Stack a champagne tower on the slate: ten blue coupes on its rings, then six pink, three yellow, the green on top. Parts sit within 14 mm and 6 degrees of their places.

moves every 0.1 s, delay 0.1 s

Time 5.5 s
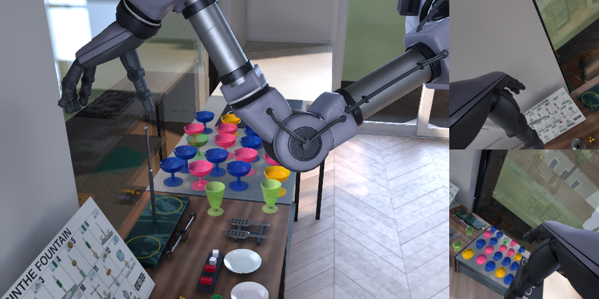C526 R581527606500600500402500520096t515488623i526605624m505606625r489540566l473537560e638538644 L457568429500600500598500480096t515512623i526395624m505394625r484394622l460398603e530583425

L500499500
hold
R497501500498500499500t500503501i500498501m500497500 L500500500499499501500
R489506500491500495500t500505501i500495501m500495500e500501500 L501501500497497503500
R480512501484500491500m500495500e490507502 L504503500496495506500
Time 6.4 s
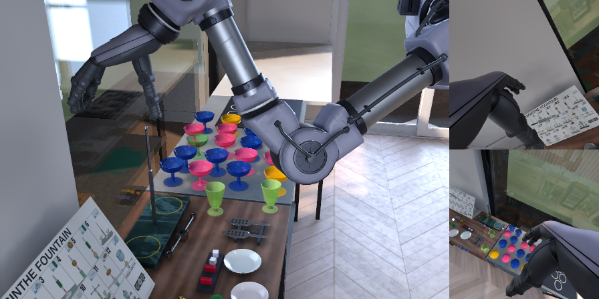C526 R569536605519591463405527517088t515496625i525598625m505599625r489540566l473537560e634541645 L461570427488599489599511492096t515512623i526395624m505394625r484394622l460398603e534590427

R465540498464509482500t500498499i500501500m500499500e484534499 L523505491492488509500
R468541497465510482500t500499500i500501500e490535497 L526504490493487508500
R472542497465512482500i500501500 L530505488493487507500
R474540497465514482500 L532504488493486507500
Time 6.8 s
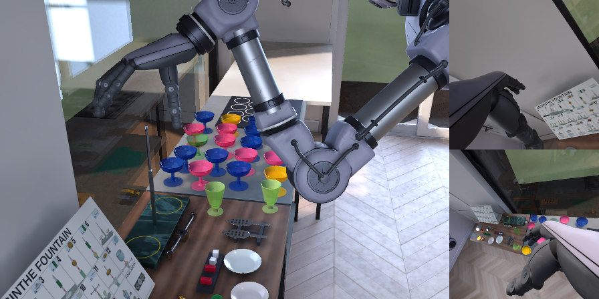C526 R555551603531552421418557506089t515495624i525599625m505598625r489540566l473537560e628556644 L470571423478594475597525508096t515512623i526395624m505394625r484394622l460398603e541601430

R478537497467515483500 L535504487493486507500
R480535497466516483500 L538503485493485507500
R484530498467516484500 L539504484493486505500
R485526498466517485500 L541504484494485505500
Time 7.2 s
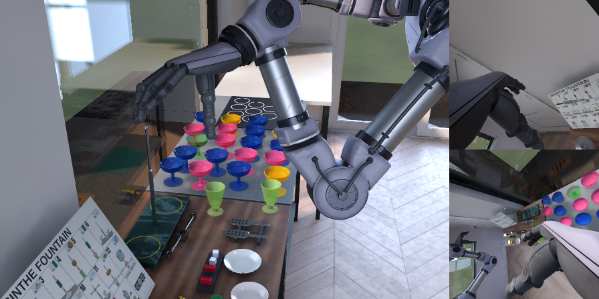C526 R546565601518500402435575488089t515495625i525599625m505598625r489540566l473537560e630570641 L485572417474588461590537524096t515512623i526395624m505394625r484394622l460398603e550610431

R487521497466517487500 L542503484494485505500
R490518497464518487500 L540502485494485504500
R493514497464518488500 L531501487495488503500
R494511496464517488500 L521501492496492502500
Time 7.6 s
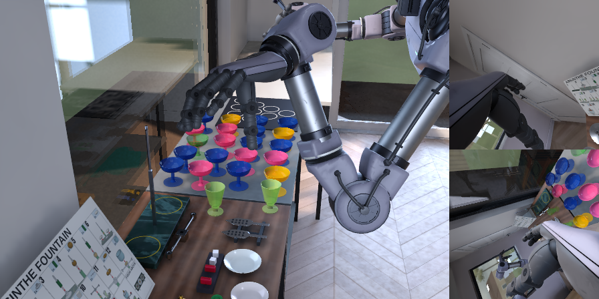C526 R540571600490450414443574464089t515495625i525599625m505598625r489540566l473537560e638580636 L502573410477583449580546538096t515512623i526395624m505394625r484394622l460398603e560616430

R497511494464518488500 L510501496
R498513493465519487500
R499515494467519485500
R498518495467518482500
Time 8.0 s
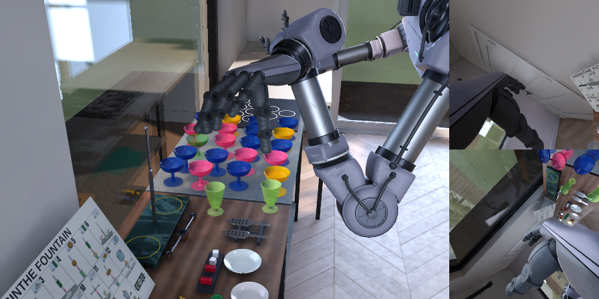C526 R538575600461420455443560444089t515495625i525599625m505598625r489540566l473537560e651588629 L506574408479581446578548541096t515512623i526395624m505394625r484394622l460398603e564618430

R496521497469517478500
R492523500470515476500
R490525502470513475500
R488528502469511474500
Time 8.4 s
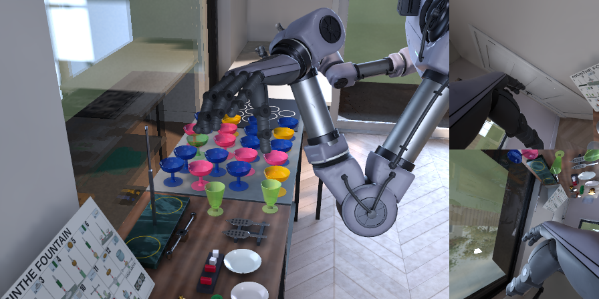C526 R535584601431428504445549432089t515495625i525599625m505598625r489540566l473537560e663598615 L506574408479581446578548541096t515512623i526395624m505394625r484394622l460398603e564618430

R488529501469508473500
R487530500469506474500 L500500500
R487530497468505474500
R487530494467505475500
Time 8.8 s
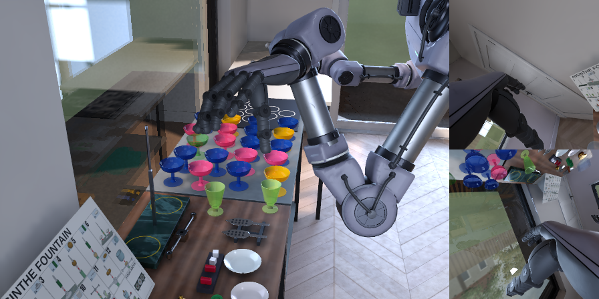C526 R529598603413466537452533419089t515495625i525599625m505598625r489540566l473537560e664608602 L506574408479581446578548541096t515512623i526395624m505394625r484394622l460398603e564618430

R487530491466505474500
R488529488467504475500
R489529485467504475500
R489529483467505474500
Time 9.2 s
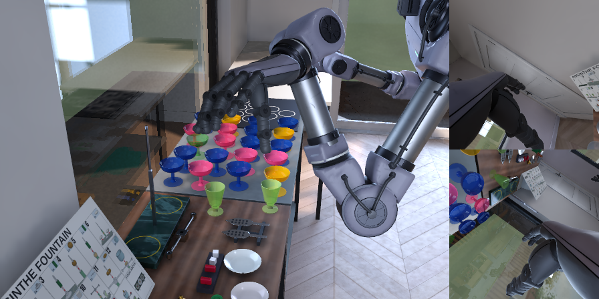C526 R524612599414519547454508412089t515495625i525599625m505598625r489540566l473537560e655618592 L506574408479581446578548541096t515512623i526395624m505394625r484394622l460398603e564618430

R488528481467505473500
R487528481469505472500
R485531480470506470500
R483534481472508469500
